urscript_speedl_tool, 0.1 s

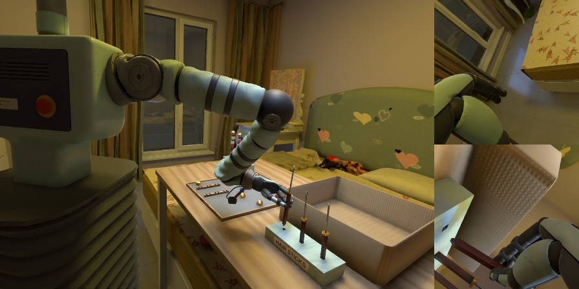R 214 311 605, 46 22 -86, 88 0 48, 4, tips 13 30 105, 17 45 106, 4 47 105. L -723 106 1098, 0 100 0, -17 0 -99, 81, tips 13 10 103, 18 -89 104, 3 -90 105. Base. Camera 1209, 1 23 97, 100 -5 0

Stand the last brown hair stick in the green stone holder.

speedl(in_tool([0.000, 0.000, 0.000, 0.00, 0.00, 0.00]), a=5) # right
rq_move(255) # right
set_thumb([0.000, 0.000, 0.000]) # right
set_index([0.000, 0.000, 0.000]) # right
set_middle([0.000, 0.000, 0.000]) # right
speedl(in_tool([0.000, 0.000, 0.000, 0.00, 0.00, 0.00]), a=5) # left
rq_move(0) # left
set_thumb([0.000, 0.000, 0.000]) # left
set_index([0.000, 0.000, 0.000]) # left
set_middle([0.000, 0.000, 0.000]) # left
set_base([0.000, 0.000, 0.00])
